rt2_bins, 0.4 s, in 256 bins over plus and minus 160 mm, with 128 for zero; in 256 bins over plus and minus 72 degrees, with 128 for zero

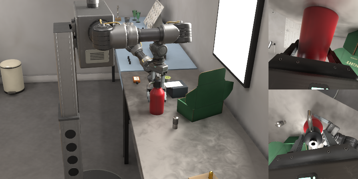R 407 -39 197, 0 0 -100, -48 88 0, 66. L 406 -46 87, -17 -95 -26, 98 -18 0, 86. Base. Camera -110 -1783 1026, 19 88 -43, 98 -21 1

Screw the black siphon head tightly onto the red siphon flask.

0 128 128 154 128 128 203 103 128 128 128 128 128 128 90 128 128 128
